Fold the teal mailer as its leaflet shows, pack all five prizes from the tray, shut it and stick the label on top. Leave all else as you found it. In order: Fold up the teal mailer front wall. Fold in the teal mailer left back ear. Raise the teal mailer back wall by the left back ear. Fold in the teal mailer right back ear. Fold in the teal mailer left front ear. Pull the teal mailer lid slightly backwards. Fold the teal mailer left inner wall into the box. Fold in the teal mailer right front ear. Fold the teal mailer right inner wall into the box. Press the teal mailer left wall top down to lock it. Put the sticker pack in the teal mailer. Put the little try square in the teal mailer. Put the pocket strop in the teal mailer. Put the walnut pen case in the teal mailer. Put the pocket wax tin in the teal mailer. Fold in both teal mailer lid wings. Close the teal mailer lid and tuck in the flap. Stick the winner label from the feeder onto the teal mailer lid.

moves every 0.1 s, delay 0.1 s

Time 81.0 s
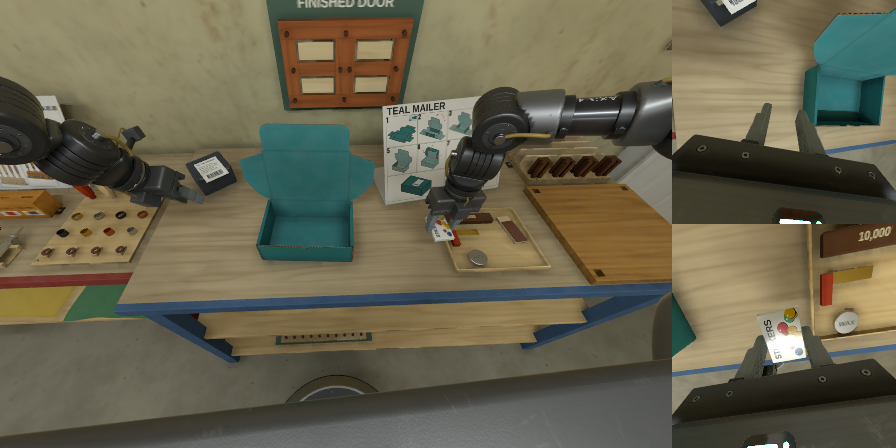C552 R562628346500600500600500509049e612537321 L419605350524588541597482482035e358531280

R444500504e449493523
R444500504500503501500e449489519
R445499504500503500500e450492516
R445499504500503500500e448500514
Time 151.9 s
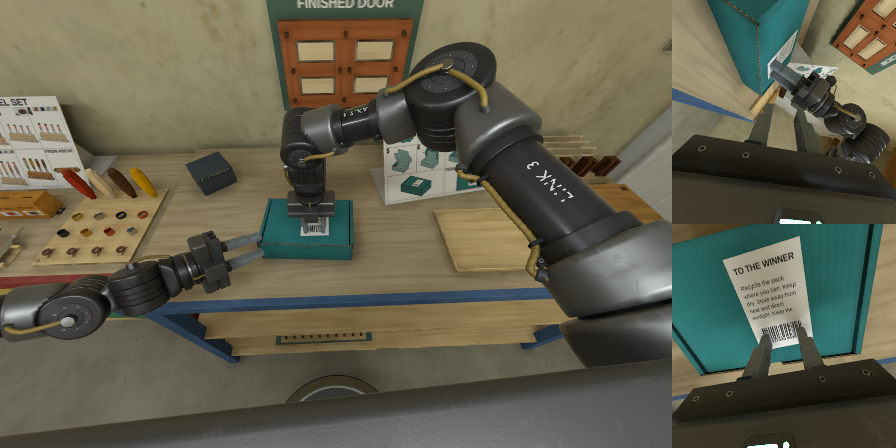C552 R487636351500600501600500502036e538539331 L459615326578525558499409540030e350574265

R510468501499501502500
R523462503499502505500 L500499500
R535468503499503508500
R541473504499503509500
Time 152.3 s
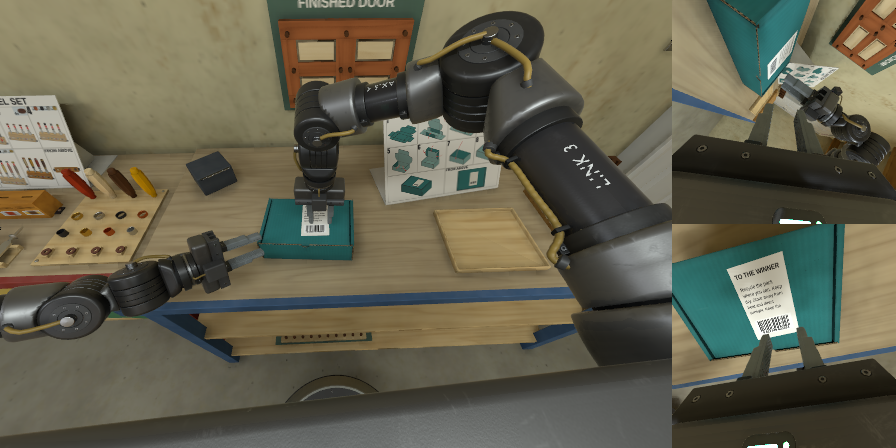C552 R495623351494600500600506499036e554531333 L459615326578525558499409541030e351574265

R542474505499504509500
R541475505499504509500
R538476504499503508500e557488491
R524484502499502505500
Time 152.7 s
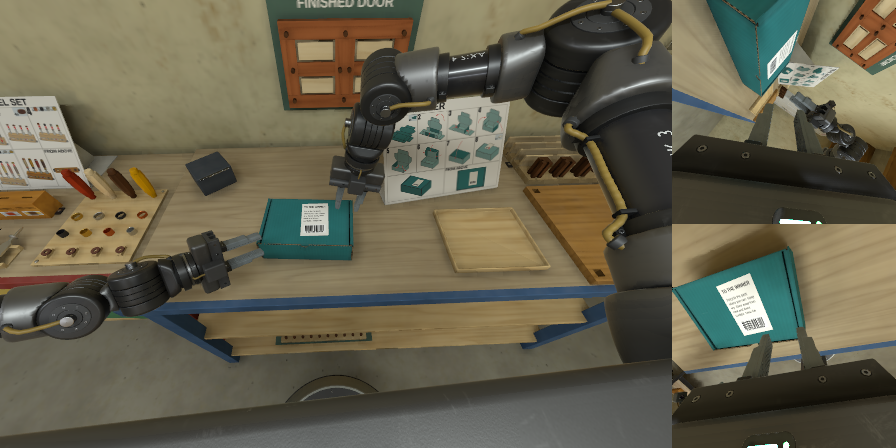C552 R510614353482598500598518494036e574527332 L459615326578525558499409541030e350574265

R509494501
R500500500
hold
hold
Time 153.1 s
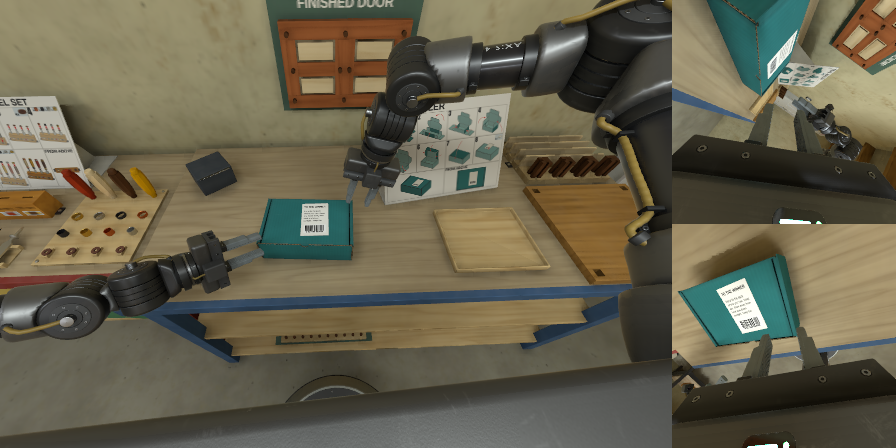C552 R514611353479598500598521493036e583525330 L459615326578525558499409541030e350574265

hold
hold
hold
hold
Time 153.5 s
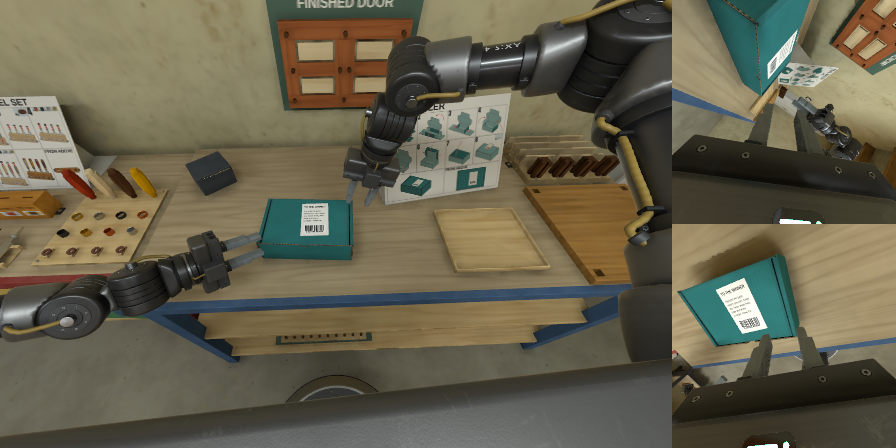C552 R514611353479598500598521493036e583525330 L459615326578525558500409541030e350574265

hold
hold
hold
hold
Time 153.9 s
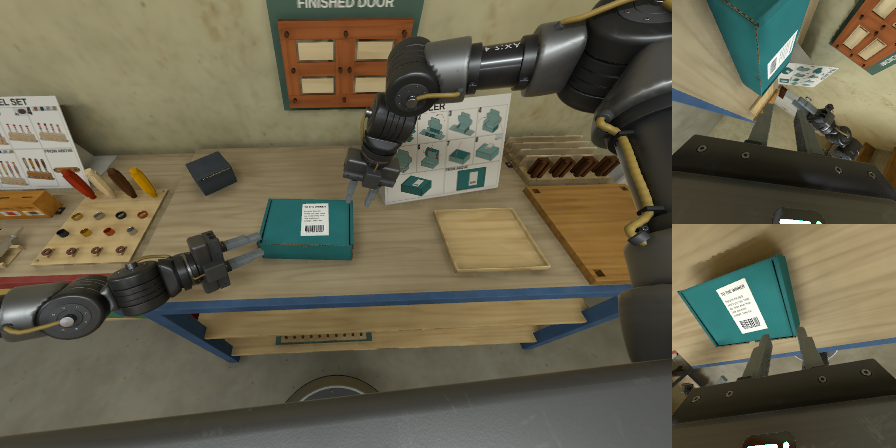C552 R514611353479598500598521493036e583525330 L459615326578525558499409541030e350574265

hold
hold
hold
hold
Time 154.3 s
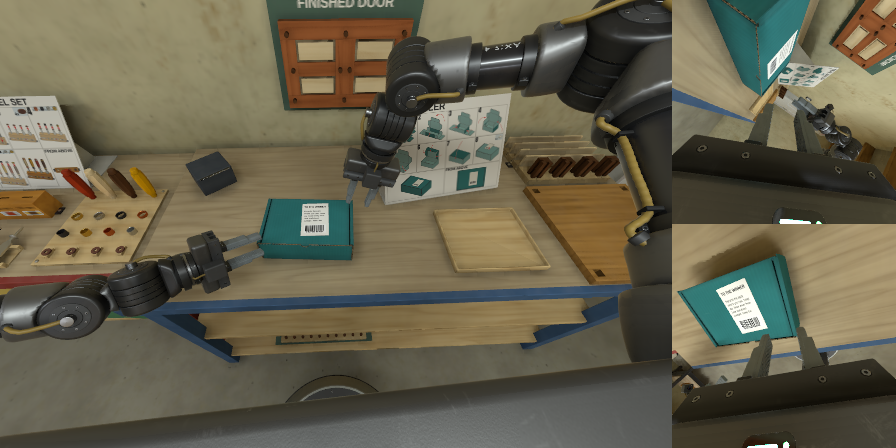C552 R514611353479598500598521493036e583525330 L459615326578525558499409541030e350574265

done
